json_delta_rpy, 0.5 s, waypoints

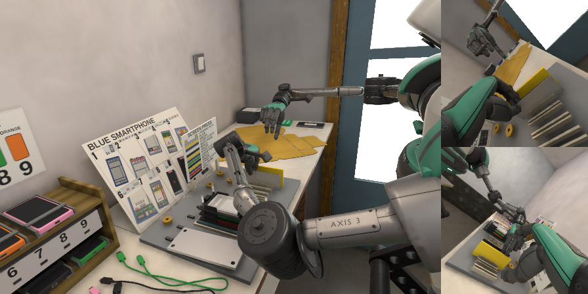R 483 -293 165, 1 57 -82, -1 82 57, 73, tips 15 3 124, 24 91 125, 6 91 126, -10 40 66, -21 39 59. L 518 -161 74, 14 -28 -95, 5 96 -28, 0, tips 15 -41 124, 24 -55 126, 7 -55 125, -10 -40 65, -21 -39 59. Base. Camera 198 558 494, 47 -79 -38, -87 -48 -9

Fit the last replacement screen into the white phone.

{"right": {"position": {"x": 0.3, "y": -0.2, "z": -0.1}, "thumb": {"thumb_x": 0.1, "thumb_y": -0.2, "thumb_z": 0.0}, "index": {"index_x": 0.0, "index_y": 0.2, "index_z": 0.0}, "middle": {"middle_x": 0.0, "middle_y": -0.1, "middle_z": -0.8}, "ring": {"ring_x": -0.1, "ring_y": 0.5, "ring_z": 0.2}, "little": {"little_x": 0.2, "little_y": -0.1, "little_z": 0.0}}, "left": {"position": {"x": 0.2, "y": 0.1, "z": 33.3}, "rotation": {"roll": 0.2, "pitch": 0.0, "yaw": 0.0}, "thumb": {"thumb_x": 2.0, "thumb_y": -16.6, "thumb_z": -6.9}, "index": {"index_x": -1.7, "index_y": 8.9, "index_z": -4.0}, "middle": {"middle_x": -0.6, "middle_y": 9.4, "middle_z": -4.3}, "ring": {"ring_x": 0.1, "ring_y": 0.1, "ring_z": -5.7}, "little": {"little_x": 1.1, "little_y": 0.0, "little_z": -4.4}}, "base": {"forward": 0.2, "left": 0.1, "turn_left": 0.0}}
